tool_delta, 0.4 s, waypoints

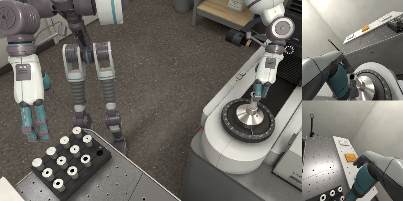R -292 567 441, 0 100 0, 8 0 -100, 119, tips 21 -14 152, 30 130 154, 6 130 155. L 394 773 687, -2 100 -10, 28 10 96, 16, tips 25 -33 134, 26 -82 136, 9 -56 79. Camera 954, -1 76 65, 100 1 0

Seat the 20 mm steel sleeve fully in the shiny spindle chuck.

R500501501500500500500 L495497503494508499485t501486492i503516492m500500500
